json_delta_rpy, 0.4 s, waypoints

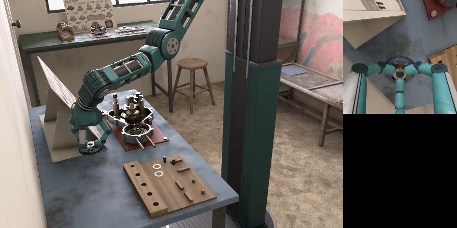R 573 122 882, 0 0 -100, -52 85 0, 22, tips 0 -20 135, 17 10 135, -16 9 135. Base. Camera 714 1111 1451, -36 -83 -43, -91 41 -3

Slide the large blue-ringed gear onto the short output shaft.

{"arm": {"position": {"x": -12.9, "y": -15.0, "z": 61.5}, "rotation": {"roll": 0.0, "pitch": -0.1, "yaw": -2.2}, "grip": 0.05, "thumb": {"thumb_x": 0.0, "thumb_y": 7.1, "thumb_z": -4.5}, "index": {"index_x": -12.0, "index_y": -6.0, "index_z": -7.0}, "middle": {"middle_x": 12.0, "middle_y": -5.0, "middle_z": -7.0}}}
